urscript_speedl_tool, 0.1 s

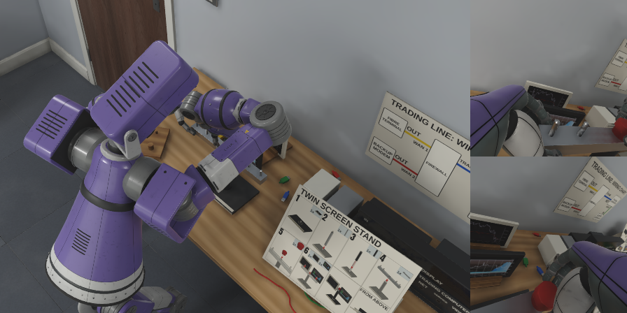R 15 1304 1130, 0 100 0, 100 0 -3, 44, tips 14 17 124, 24 76 125, 6 77 125, -10 41 63. L -89 1337 1235, 59 58 -57, -69 0 -72, 28, tips 15 -26 124, 21 -68 125, 4 -69 125, -12 -63 121. Base. Camera 2320, 2 77 64, 100 -3 0

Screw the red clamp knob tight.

speedl(in_tool([0.000, 0.001, 0.004, -0.02, 0.00, -1.71]), a=5) # right
rq_move(139) # right
set_thumb([0.000, 0.000, 0.000]) # right
set_index([0.000, 0.000, 0.000]) # right
set_middle([0.000, 0.000, 0.000]) # right
set_ring([0.002, -0.005, 0.009]) # right
speedl(in_tool([0.000, 0.000, 0.000, 0.00, 0.00, 0.00]), a=5) # left
rq_move(220) # left
set_thumb([0.000, 0.000, 0.000]) # left
set_index([0.000, 0.000, 0.000]) # left
set_middle([0.000, 0.000, 0.000]) # left
set_ring([0.000, 0.000, 0.000]) # left
set_base([0.000, 0.000, 0.00])
